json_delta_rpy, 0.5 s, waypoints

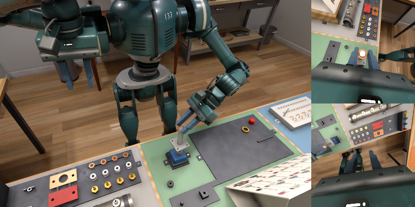R 402 -286 1268, -1 -5 -100, -7 -100 5, 36. L 426 -2 1016, 0 -71 -70, -100 0 -1, 28. Base. Camera 812 -243 1539, -69 25 -68, 34 94 0

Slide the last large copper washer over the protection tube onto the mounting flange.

{"left": {"position": {"x": -0.1, "y": 0.3, "z": -34.2}, "grip": 0.18}, "base": {"forward": -0.1, "left": 0.0, "turn_left": 0.0}}
